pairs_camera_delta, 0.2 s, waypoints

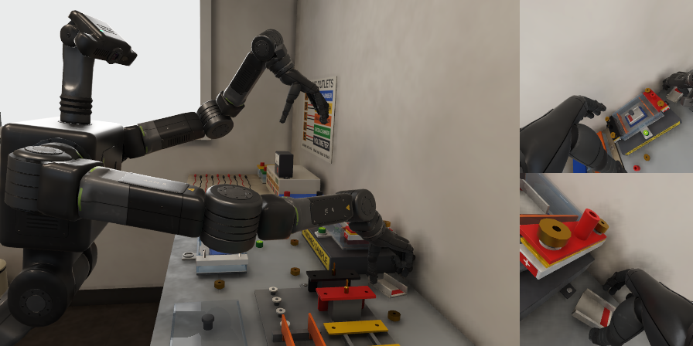R 304 240 914, 7 97 23, 93 -15 35, 66, tips 15 6 125, 23 87 125, 6 87 125, -10 40 66, -21 39 60. L 121 -149 1065, -2 98 19, -99 0 -13, 96, tips 15 12 123, 21 -106 124, 4 -106 125, -13 -107 122, -28 -104 102. Base. Camera 442, 3 -98 -19

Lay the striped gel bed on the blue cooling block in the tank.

R: position x=+0 y=+19 z=+3 grip=-13 thumb thumb_x=-1 thumb_y=+2 thumb_z=+0 index index_x=+0 index_y=-4 index_z=+0 middle middle_x=+0 middle_y=-4 middle_z=+0 ring ring_x=+0 ring_y=+0 ring_z=+0 little little_x=+1 little_y=+0 little_z=+0 | L: position x=+0 y=+0 z=+0 rotation rx=+0.0 ry=+0.0 rz=+0.1 | base forward=+1 left=+0 turn_left=+0.0
